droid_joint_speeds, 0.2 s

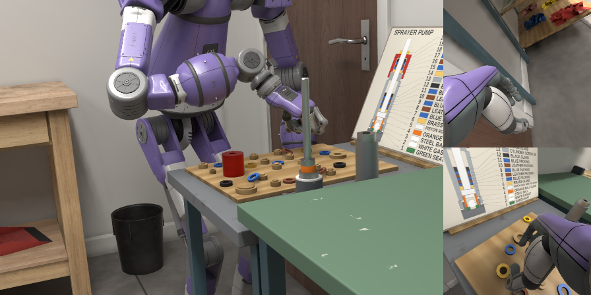R joints 54 36 -62 124 17 -69 69, 408 3 825, -5 33 -94, 99 16 1, 22, tips 16 21 107, 17 72 108, 6 44 74, -10 40 66. L joints 17 30 -59 47 -91 -26 151, 197 276 435, 0 0 -100, -100 1 0, 34, tips 15 -22 124, 21 -72 125, 4 -71 126, -12 -72 122. Torso joints 430. Base. Camera 1365 -990 1121, -78 59 -22, 62 78 -7

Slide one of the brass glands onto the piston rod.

[-0.22, -0.12, -0.17, -0.18, -0.38, 0.18, 0.10, 0.77, 0.000, 0.000, 0.000, 0.000, 0.000, 0.000, 0.000, 0.000, 0.000, 0.000, 0.000, 0.000, 0.00, -0.01, -0.01, -0.01, -0.01, 0.00, 0.01, 0.64, 0.000, 0.000, 0.000, 0.000, 0.000, 0.000, 0.000, 0.000, 0.000, 0.000, 0.000, 0.000, 0.001, 0.000, 0.000, 0.00]
